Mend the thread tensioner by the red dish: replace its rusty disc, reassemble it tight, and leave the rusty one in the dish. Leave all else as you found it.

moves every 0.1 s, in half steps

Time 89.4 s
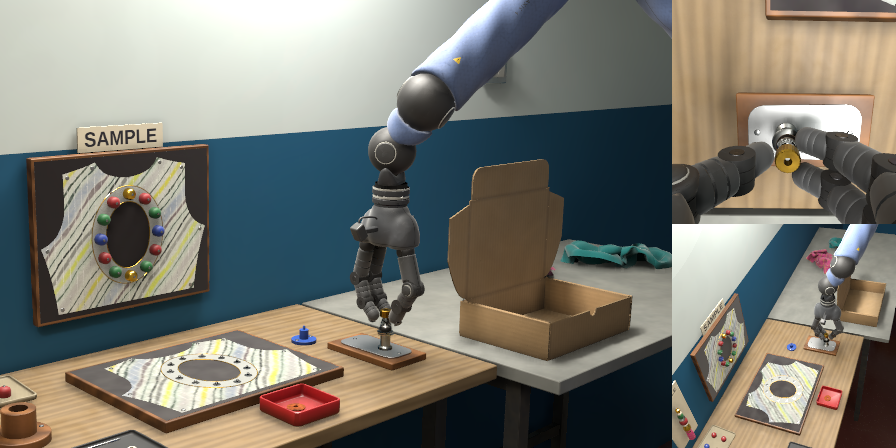C511 R519615637500600501432499573016t500480676i515519678m485518678e606457659

hold
R501498497
Rt500504500i500496500m500496500
R501498497501504502500t500505500i500494500m500495500
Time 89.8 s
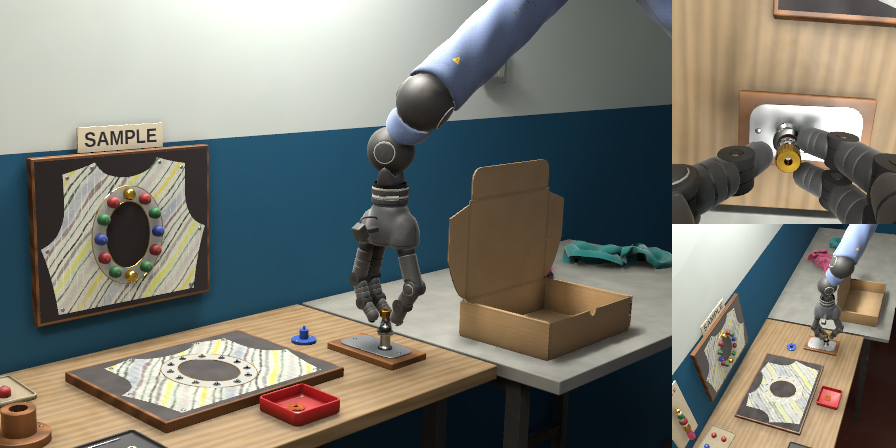C511 R519615637501600500430500572016t500480677i515519679m485518678e606457659

R501498497501512502500t500505500i500494500m500494500e498514522
R501498497500546500500t500501500i500494500m500494500
R498498496500584500500i500499499m500494500
R498498496500604500500i500499499m500493500
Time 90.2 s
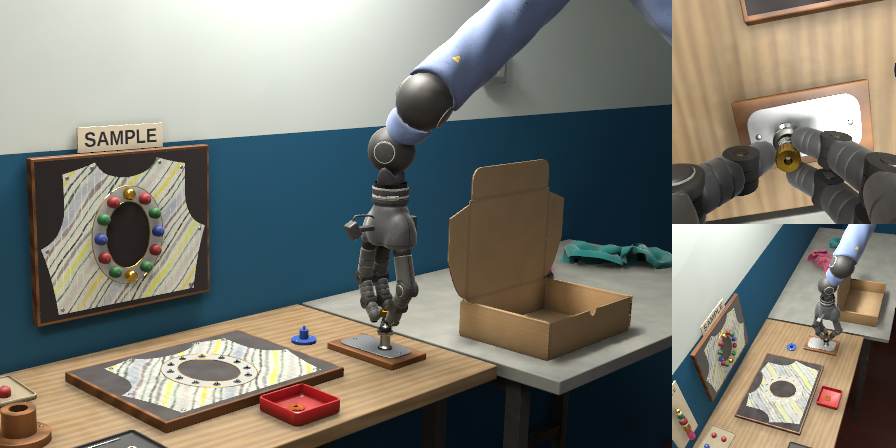C511 R519615637500600500458500591009t500482677i515515679m485513679e606461666

R498500496500606500500t500504499i500496499m500497499e492534545
R498500496500604500500t500509497i500491498m500495497
R498498496502604499500t500514494i500488496m500492495
R499498498502602499500t500515494i500487495m500489495
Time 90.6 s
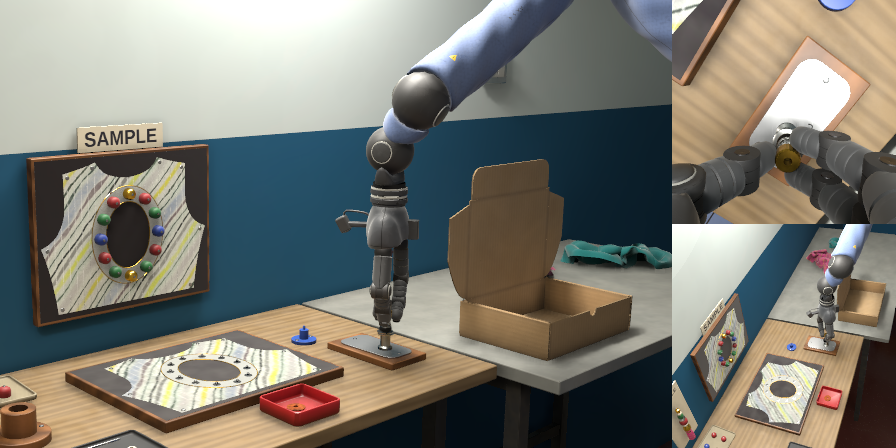C511 R518615637500600500533500594006t500484677i515513679m485511678e605468675

R499498498501602502500i500488495e494536537
R500498500501602502500t500514494
R500498500500602500500
R500498500502602499500e492538531
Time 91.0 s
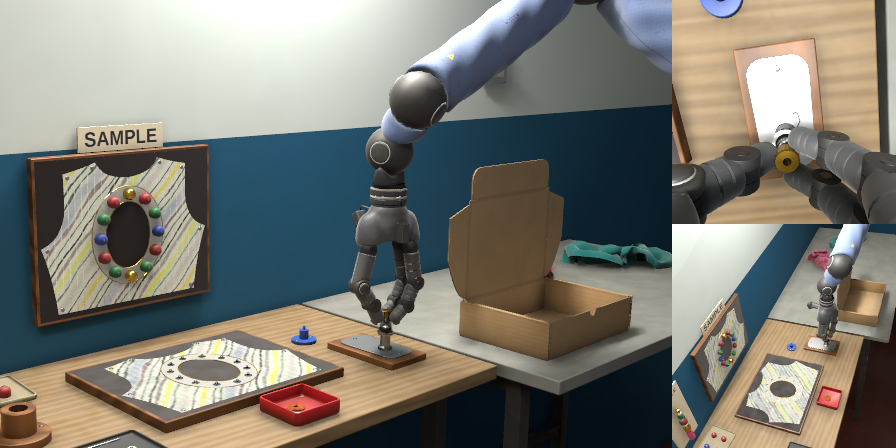C511 R518615637500600500589500546005t500484677i515513678m485511678e605475684

R500498500502602499500
R501498502500602500500e494536528
R503498501500602500500
R503498501502602499500
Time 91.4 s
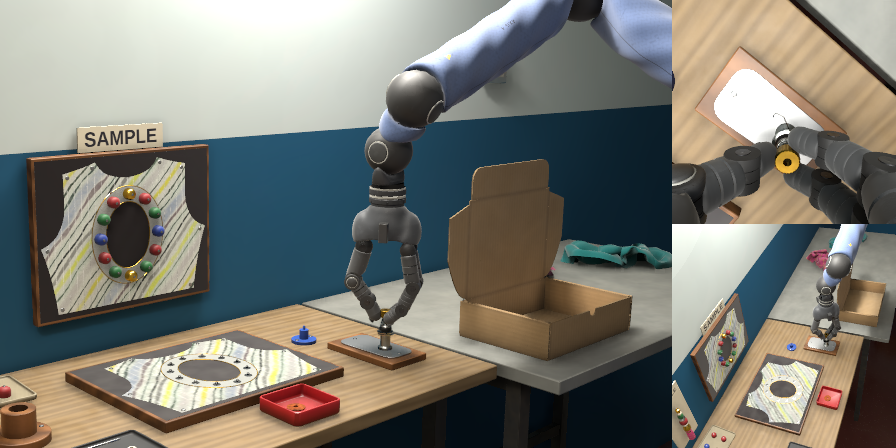C511 R518615638500600500596500472005t500484677i515512678m485511678e604482690

R503498501502602499500e493536526
R503498501500602500500
R504498500500602500500e497534524
R504498500502602499500
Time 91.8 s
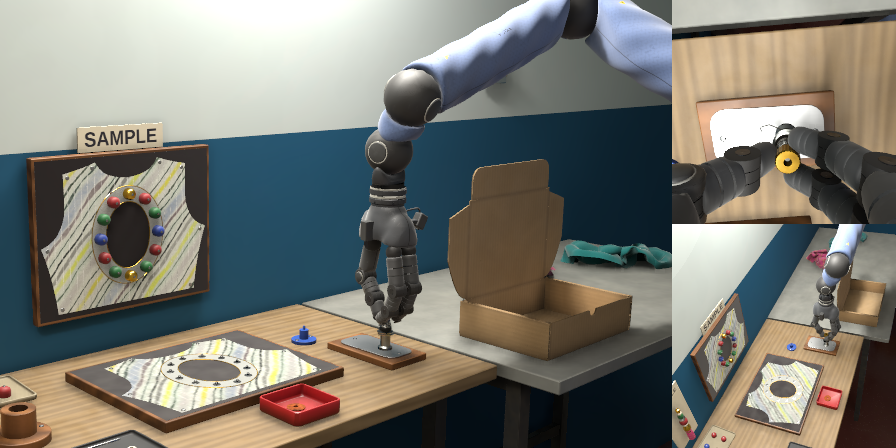C511 R518615638500600500551500414005t500484677i515512678m485511678e604489696

R504498500502602499500
R504498500502600499500e495534521
R505498497502598499500
R505498497502598499500e496526514
